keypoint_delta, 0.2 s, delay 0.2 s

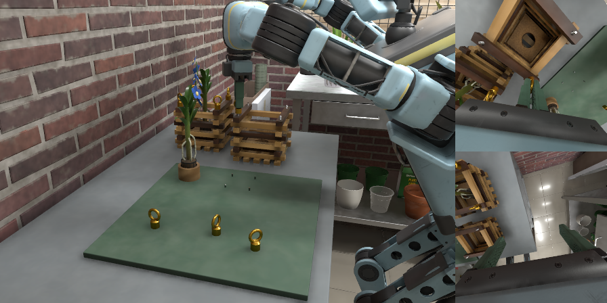R 125 146 1373, 0 100 0, 29 0 96, 110. L 32 264 1047, 0 100 -1, 17 -1 -98, 6. Base. Camera 433, 0 36 93, 100 0 0

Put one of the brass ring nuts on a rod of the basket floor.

R500500500 L497501500499500506501500495 B500500500
